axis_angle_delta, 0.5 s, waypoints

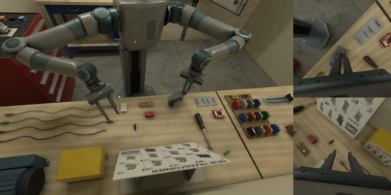R 533 -341 112, 53 21 -82, 36 -93 0, 50. L 518 133 104, 0 0 -100, 79 62 0, 9. Base. Camera 900 -340 775, -51 27 -82, 38 92 6

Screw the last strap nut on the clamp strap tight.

right position: 0.0 0.0 0.0; rotation: 0.92 0.28 0.27 0.1
left position: 0.0 0.0 0.1; rotation: 0.22 0.08 -0.97 0.8; gripper: 1.4
base: 0.0 0.0 0.0
